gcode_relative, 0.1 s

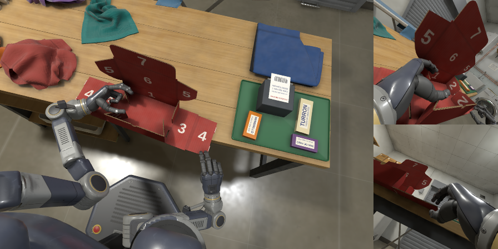R 343 -263 781, 92 35 -17, 16 6 99, 22, tips 15 28 124, 23 65 126, 6 65 126, -10 40 66, -21 39 59. L 456 60 853, -2 -99 -15, -99 5 -16, 62, tips 31 -9 124, 24 -85 125, 9 -88 125, -10 -41 64, -21 -40 58. Base. Camera 165 -201 1610, 33 3 -95, 23 -97 5

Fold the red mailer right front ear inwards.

T1 G91 G1 X4.4 Y1.2 Z-0.3 A0.0 B0.0 C0.0 S21.7
T2 G91 G1 X0.0 Y0.0 Z0.0 A0.0 B0.0 C0.0 S61.0
